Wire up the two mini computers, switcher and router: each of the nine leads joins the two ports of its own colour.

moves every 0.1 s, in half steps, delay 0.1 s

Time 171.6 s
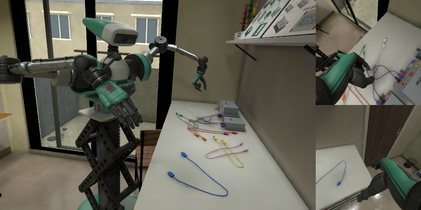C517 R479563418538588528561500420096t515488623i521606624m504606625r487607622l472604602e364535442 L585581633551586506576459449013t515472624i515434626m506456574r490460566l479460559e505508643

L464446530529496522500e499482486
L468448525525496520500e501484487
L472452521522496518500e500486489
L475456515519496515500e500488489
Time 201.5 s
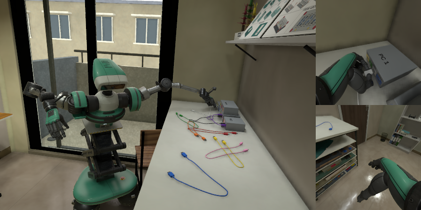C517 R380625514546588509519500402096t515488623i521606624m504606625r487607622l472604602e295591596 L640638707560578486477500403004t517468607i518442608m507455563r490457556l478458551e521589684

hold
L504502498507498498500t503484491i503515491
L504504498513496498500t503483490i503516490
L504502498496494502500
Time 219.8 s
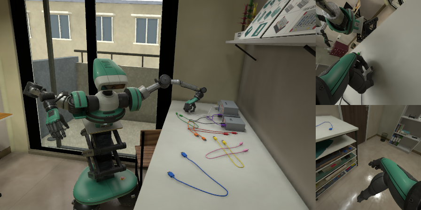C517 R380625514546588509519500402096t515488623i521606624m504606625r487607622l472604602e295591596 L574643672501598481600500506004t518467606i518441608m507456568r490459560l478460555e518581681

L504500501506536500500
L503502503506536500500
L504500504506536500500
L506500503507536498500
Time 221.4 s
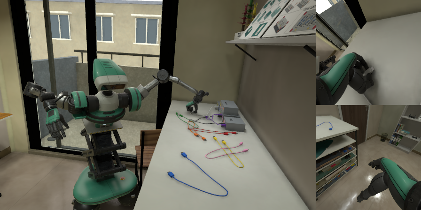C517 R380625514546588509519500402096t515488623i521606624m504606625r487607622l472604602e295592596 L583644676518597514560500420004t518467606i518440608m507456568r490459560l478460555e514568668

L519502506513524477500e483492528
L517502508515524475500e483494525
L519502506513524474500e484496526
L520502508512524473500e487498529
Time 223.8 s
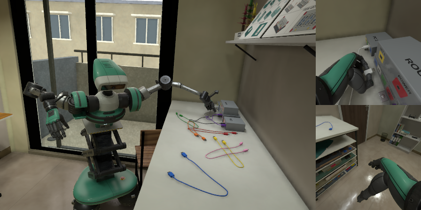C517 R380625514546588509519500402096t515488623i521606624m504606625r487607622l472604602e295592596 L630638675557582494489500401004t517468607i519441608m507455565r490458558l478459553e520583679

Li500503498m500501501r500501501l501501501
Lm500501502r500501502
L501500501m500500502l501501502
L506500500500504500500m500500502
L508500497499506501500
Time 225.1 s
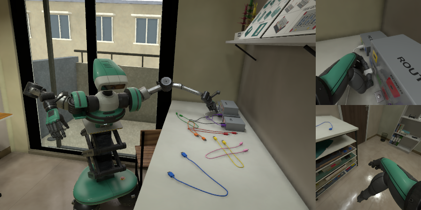C517 R380625514546588509519500402096t515488623i521606624m504606625r487607622l472604602e295592596 L634638674556582490483500402004t517467607i518441608m507456568r490458560l479460555e522586678

L501502499494500500500
L501500499483500503500t501498499i501505498r500500501
L501496499486500503500t501495498i501507497
L503494500497500500500t501491496i502511494m500500498r500500499l500499499
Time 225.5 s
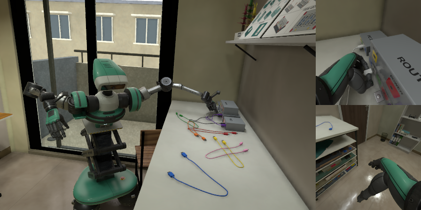C517 R380625514546588509519500402096t515488623i521606624m504606625r487607622l472604602e295592596 L634639673556582488483497402004t517467606i518441608m507456568r490459560l479460555e522587678

L503494500510498498500t502488494i503513492r500499497l500499498
L503498500520496496500t502486493i503515491m500500497
L503502497t503484492i502516490m500499498r500499498l500499498
L503504497501500499500i500516489m500499498r500499498l500499498
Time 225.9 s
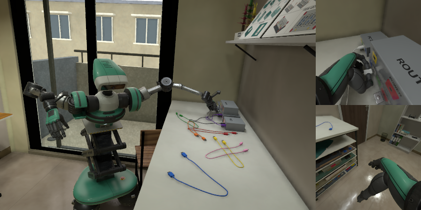C517 R380625514546588509519500402096t515488623i521606624m504606625r487607622l472604602e295592596 L635638674556582493484502401003t517467606i521441608m507456565r490458558l478459553e523586676

L504502498494500500500i502517489m500499498
L504500498493500502500
hold
hold
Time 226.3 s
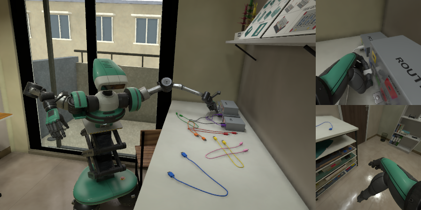C517 R380625514546588509519500402096t515488623i521606624m504606625r487607622l472604602e295592596 L635638674556582492485501401004t516467607i518441608m507455563r490457556l478458551e523587676

L503502500503498500500
L504502498504494498500
L506500497497494500500
L507498498490496502500
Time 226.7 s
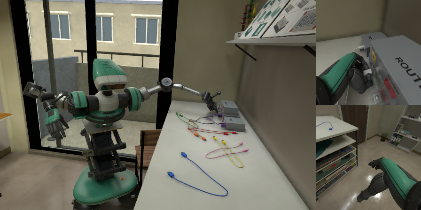C517 R379625514546588509519500402096t515488623i521606624m504606625r487607622l472604602e295592596 L635638673557582494486502401004t516467607i518441608m507455563r490457556l478458551e524587675

L508500500493500502500
L510502498503502500500
L511502497
L511500497500498500500
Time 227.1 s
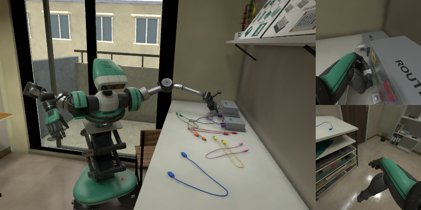C517 R379625514546588509519500402096t515488623i521606624m504606625r487607622l472604602e295592596 L635638673556582492488499401004t515467607i518441608m507455563r490457556l478458551e524588674

L510502498500500500500
L510502498
L510502498
L510500498499498501500
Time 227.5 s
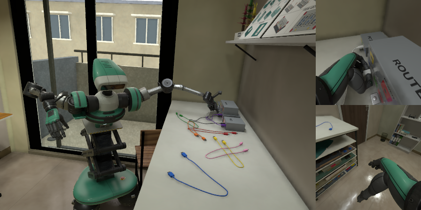C517 R379625514546588509519500402096t515488623i521606624m504606625r487607622l472604602e295592596 L636638673557582493488500401004t515467606i518441608m507455563r490457556l478458551e525588673

hold
L508502497500502500500t506484491
hold
L507502498
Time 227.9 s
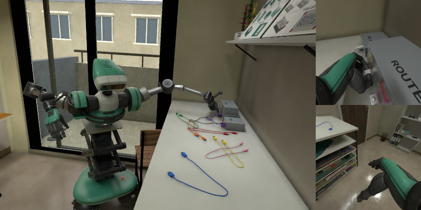C517 R379625514546588509519500402096t515488623i521606624m504606625r487607622l472604602e295592596 L637638673556583493488500401004t515467606i518441608m507455563r490457556l478458551e525589672

hold
hold
L504502498t503491496i502509495
L503500500t499500500i500501500
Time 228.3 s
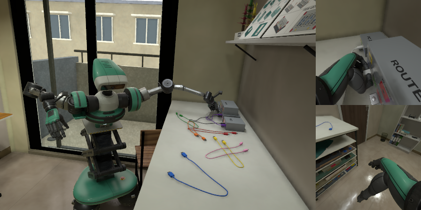C517 R379625514546588509519500402096t515488623i521606624m504606625r487607622l472604602e295592596 L637638673556582493488500401004t516467606i518441608m507455563r490457556l478458551e525589672

L500500500t500501500i500499500
Lt500502500i500498500
Lt501503500i500498500
L500498500t500503500i499497500
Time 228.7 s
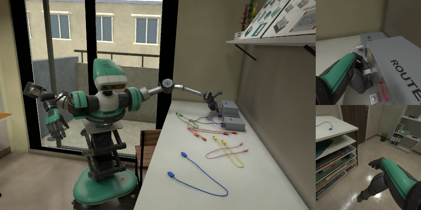C517 R380625514546588509519500402096t515488623i521606624m504606625r487607622l472604602e295592596 L637638673556582493487500401007t516469606i518439608m507455563r490457556l478458551e525588673

L496486502
L490470502t501501500i500497500m500501505r500500503l500500502
L485450502499496501500t501500500m500502507r500502506l500501503
L479434502500494503500i500499500m500502507r500501504l500501503
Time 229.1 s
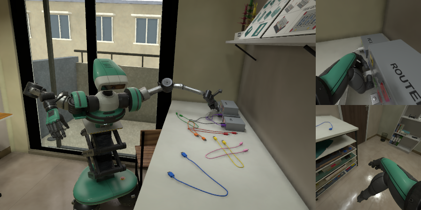C517 R380625514546588509519500402096t515488623i521606624m504606625r487607622l472604602e295592596 L636634673556582493488500401010t517471606i518436608m507456566r490457558l478458552e524587674

L468432503500492506500m500500506r500503504l501502505
L456440503500490506500r500502504
L445450504500490506500m500499503l501501504
L436458504500490506500l500500502
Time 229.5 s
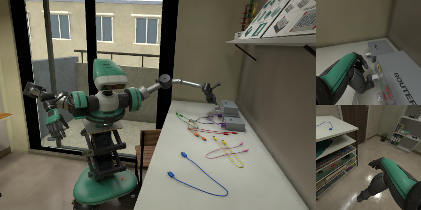C517 R380625514546588509519500402096t515488623i521606624m504606625r487607622l472604602e295592596 L628620674554584497494500400010t517471606i518435608m507457573r490460564l479461558e520580675

L432468503500490506500r500499501
L428476501500490506500r500499501
L425484501502490504500
L429490503500490503500e462476530
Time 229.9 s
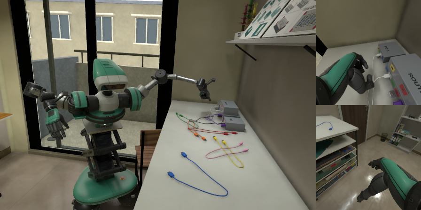C517 R380625514546588509519500402096t515488623i521606624m504606625r487607622l472604602e295592596 L613614675551586501502500400010t517471606i518435608m507456574r490460566l478461559e511571681

L456496503
L485500502
L500504500500498503500
L501502499
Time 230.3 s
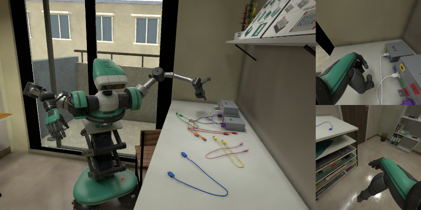C517 R380625514546588509519500402096t515488623i521606624m504606625r487607622l472604602e295591596 L605613676551586503506500400010t517471606i518435608m507456574r490460566l478461559e505568686

hold
hold
hold
Lt501501501i500499502
Lt501507509i498491511
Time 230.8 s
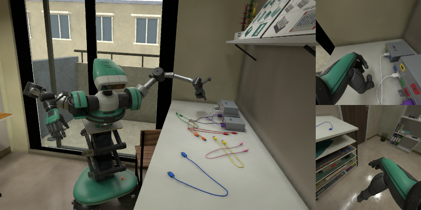C517 R380625514546588509519500402096t515488623i521606624m504606625r487607622l472604602e295592596 L605613676550587503506500400010t517471606i518435608m507456574r490460566l478461559e506568685

Lt502518517i497476517
Lt500530515i498468512
Lt499528508i500475504
Lt498522500
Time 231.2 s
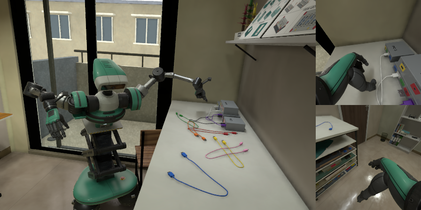C517 R380625514546588509519500402096t515488623i521606624m504606625r487607622l472604602e295592596 L605613676550587503506500400042t519490623i514410625m507456574r490460566l478461559e506568685

Lt497511498i500494498
hold
Li500497499
hold
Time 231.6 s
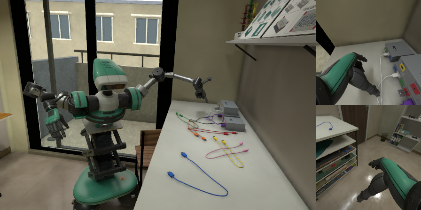C517 R380625514546588509519500402096t515488623i521606624m504606625r487607622l472604602e295592596 L605614676550587503506500400070t515511623i515396624m507456574r490460566l478461559e506568685

hold
L473500494500486503500t500498501i500509502
L447504486500472506500t500492501i500515502
L439506484499466507500t500488501i500516501
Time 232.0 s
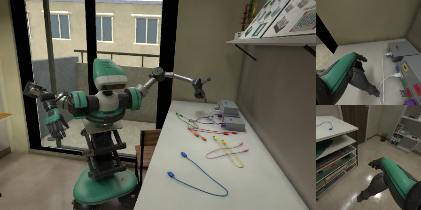C517 R380625514546588509519500402096t515488623i521606624m504606625r487607622l472604602e295592596 L601614675549587506513500401068t515511623i515400625m507456574r490460566l478461559e506567685

L439508484499464507500t500487501i500512500
L443508485499464507500i500512500
L444508484497464506500i500512500
L447508484496464507500t500497498i500512500
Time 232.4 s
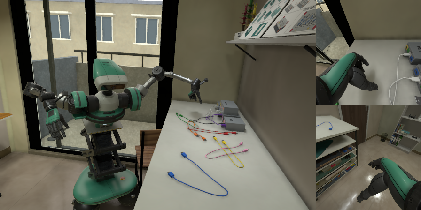C517 R380625514546588509519500402096t515488623i521606624m504606625r487607622l472604602e295592596 L588616672542589517538500408044t515496626i515418625m507456574r490460566l478461559e505565681

L450510484496464507500t500492499i500512500
L454510482497464506500t500490500i500505500
L457510482497464506500t500489500i500505500
L458510480496464504500t500489500
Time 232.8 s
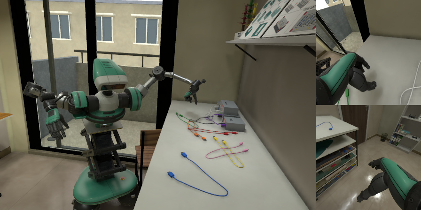C517 R380625514546588509519500402096t515488623i521606624m504606625r487607622l472604602e295592596 L577618669533591526561500421029t515488625i515430626m507456574r490460566l478461559e506564679

L457512479496464504500t500489500i500503500
L457514479496464504500t500499499i500504499
L458514478496464504500t501490498i502513497m500500498r500500499l501500499e502496486
L461514477493464505500t500496500i499500500m499500500r500500501l501500500e499492483
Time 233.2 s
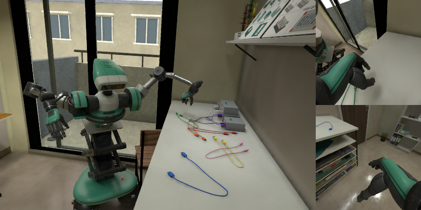C517 R380625514546588509519500402096t515488623i521606624m504606625r487607622l472604602e295592596 L568621664523592531580500440018t515478624i515435625m507456574r490460566l478461559e508565677

L462512476494464503500i499496501r500500501e499494486
L465512476494464503500i499497500m500500501e501498490
L468512479496466504500i500497500
L474512478497466503500t500499500
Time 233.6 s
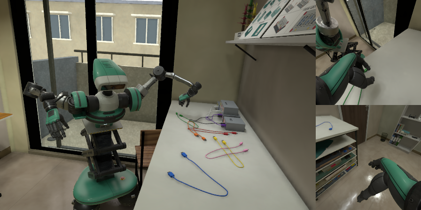C517 R380625514546588509519500402096t515488623i521606624m504606625r487607622l472604602e295592596 L559624659513594532593500464013t515474624i515436625m506456574r490460566l479461559e507563674

L479512478497464500500
L486508479497464500500
L491506481497464500500
L495506482499464501500
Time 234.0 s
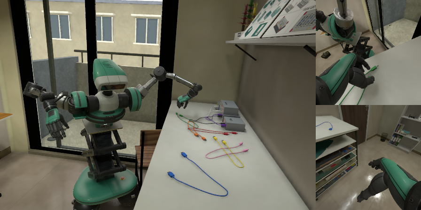C517 R380625514546588509519500402096t515488623i521606624m504606625r487607622l472604602e295592596 L555626654504594533599500489013t516473624i515434625m506456574r490460566l479461559e509564672

L499506483499464501500
L502506483500464500500
L502504483500464500500
L504504484500466500500
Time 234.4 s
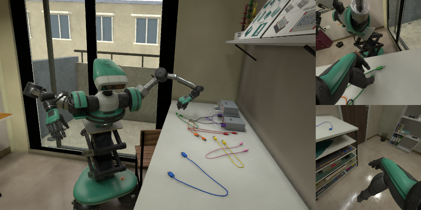C517 R380625514546588509519500402096t515488623i521606624m504606625r487607622l472604602e295592596 L554627650495594533599500517013t516473624i515434625m506456574r490460566l479461559e511566671

L505502486500466500500
L508502486500464500500
L511502485500464500500
L514502488501464501500
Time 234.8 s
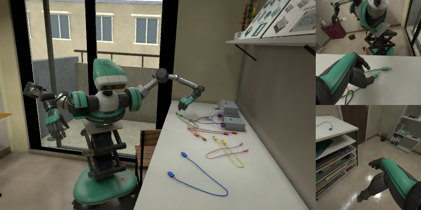C517 R380625514546588509519500402096t515488623i521606624m504606625r487607622l472604602e295592596 L555628647486594530591500542013t516473624i515434625m506456574r490460566l479461559e512567670

L515502490501468501500
L510500493500480500500
hold
L500500500
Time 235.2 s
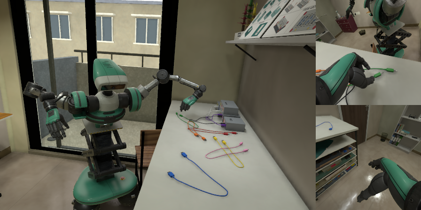C517 R380625514546588509519500402096t515488623i521606624m504606625r487607622l472604602e295592596 L558628645480594528581500559013t516473624i515433625m506456574r490460566l479461559e514569670

hold
L499502501501500501500t500497500i500501500
L496518504506498505500
L495536509512498508500t500488497i501510497m500500498r500500498l500500499
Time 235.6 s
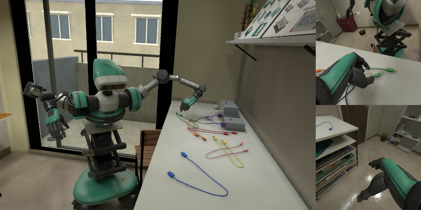C517 R380625514546588509519500402096t515488623i521606624m504606625r487607622l472604602e295592596 L557629645479594529581500559011t516471624i515434625m506456574r490460566l479461559e514569670

L495542509513498509500t499499500i500502500m500501500r500500499l500500501
L495536509513496509500t500494498i501505499m500500499r500500499l500500499
L493530507513496509500t499505502i499496502m500500501r500500501l500500501
L493524507513496509500t500499500i500501500l500501500
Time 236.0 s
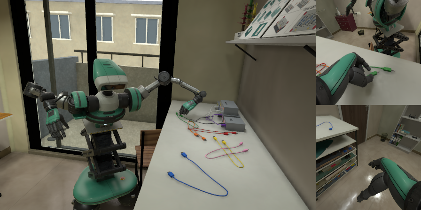C517 R380625514546588509519500402096t515488623i521606624m504606625r487607622l472604602e295592596 L556637647472589537579500561002t515465623i516439624m507456573r490460565l479461559e517572668

L495516506t501491497i501509497m500500498r500500498l500500498
L496508504t500503500i499499500m500500501r499500500l500500501
L497504503r500500501l500500501
Lt499507502i499495502
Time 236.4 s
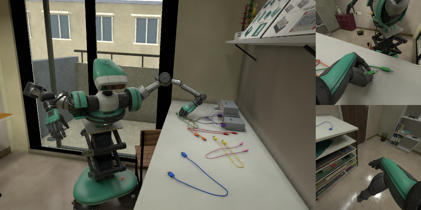C517 R380625514546588509519500402096t515488623i521606624m504606625r487607622l472604602e295592596 L555640648469586541579500562004t515466623i516439624m507457573r490460565l479461559e519574667

hold
hold
L501504501i500499500
hold
L501506501t499504501
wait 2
L500502503t499499500i500502500
Lt499496500i500504500
L501502501t499495500i500505500
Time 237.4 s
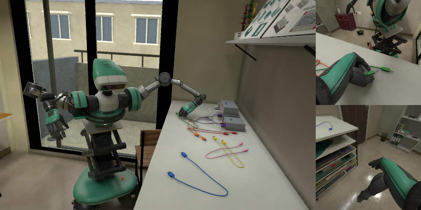C517 R380625514546588509519500402096t515488623i521606624m504606625r487607622l472604602e295592596 L555640648469586541579499562007t516469624i515437625m507456575r490460566l479461560e518574667

Lt499499500i500501500
Lt499493498i501505498m500500499r500500499l500500499
Lt500489497i502510497m500500497r500500497l501500497
Lt500487496i502511497
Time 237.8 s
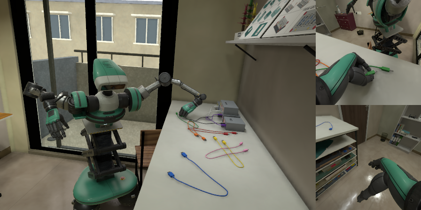C517 R380625514546588509519500402096t515488623i521606624m504606625r487607622l472604602e295592596 L555640648469586541579499562002t516466624i516441625m507456574r490460566l479461559e519574667

Lm500500497r500500497l501500497
Lm500500497r500500497
L499498501m500500497l500500498
L499492501m500500497r500500497l500500498
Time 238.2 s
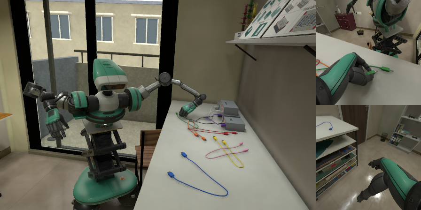C517 R380625514546588509519500402096t515488623i521606624m504606625r487607622l472604602e295592596 L555640648469586541579499562000t516464624i516443625m507456571r491460563l479461556e519574667

L497484500499502501500t500491497i501508497m500500497l500499498e495492493
L492476500496516499500t500495498i500505498m500500497r499500497l500499498
L485472502496530496500t500496499i500504499r499499499
L487474502496536496500r499498500l500499500
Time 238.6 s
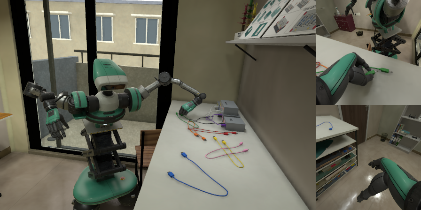C517 R380625514546588509519500402096t515488623i521606624m504606625r487607622l472604602e295592596 L554637648471586541581500558000t516464624i516442625m507456567r490460559l479460553e517572666

L496480502494536497500
L504486504496536499500t501495499m500500501
L507488507496538499500
L509490508497538500500
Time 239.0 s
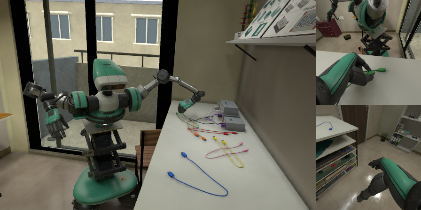C517 R380625514546588509519500402096t515488623i521606624m504606625r487607622l472604602e295592596 L553633649484589544594500534001t516465624i516442625m507456566r490458559l478459553e515568666

L512490511499538499500t500496499r500500501l501501501
L515490511499538499500t500497499i501504499m500500501
L517490511497536500500
L517488511499536499500
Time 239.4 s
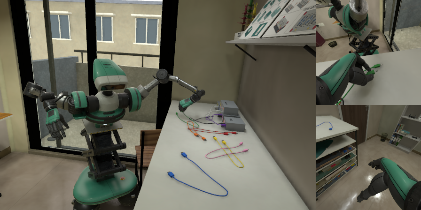C517 R380625514546588509519500402096t515488623i521606624m504606625r487607622l472604602e295592596 L557631651497590544600500506001t516465624i516442626m507456567r490458560l479460554e514568665

L518486513500538500500
L522484515501538499500
L526482516501538499500
L530480517503538500500
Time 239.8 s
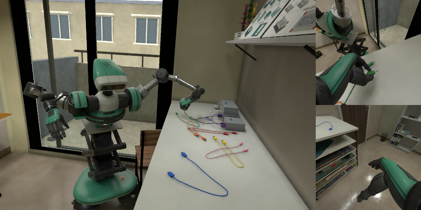C517 R380625514546588509519500402096t515488623i521606624m504606625r487607622l472604602e295592596 L561628654510590543598500478001t516465624i516442626m507456567r490458560l479460554e513566665

L533480517503538500500
L539480517503536497500
L542480520503536497500
L545480520503538497500t501495499i500505498
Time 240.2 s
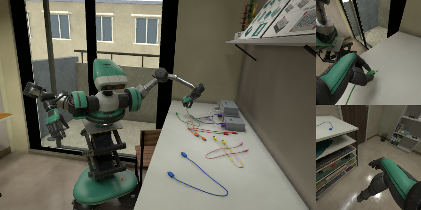C517 R380625514546588509519500402096t515488623i521606624m504606625r487607622l472604602e295592596 L568624657520589540589500455001t516465624i516442626m507456567r490458560l479460554e512565666

L546482518503538497500t501494498m500500499r500500499
L546486518503538497500t501493498i501506498l500499499
L549490518503538497500t500491497i501508497m500499498r500499498l500499498
L549494518503538497500t501489497i502510496m500500497r500499498
